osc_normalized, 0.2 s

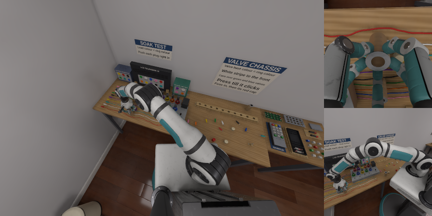R 549 476 103, 0 0 -100, 97 25 0, 33, tips 0 -24 146, 23 -7 146, 15 20 146, -15 20 147, -23 -8 146. Base. Camera 13 190 951, 55 -1 -84, -2 -100 0

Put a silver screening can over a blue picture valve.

[0.055, -0.145, 0.219, 0.001, -0.002, 0.021, 0.77, 0.000, 0.000, 0.000, 0.000, 0.000, 0.000, 0.000, 0.000, 0.000, 0.000, 0.000, 0.000, 0.000, 0.000, 0.000, 0.000, 0.000, 0.000]
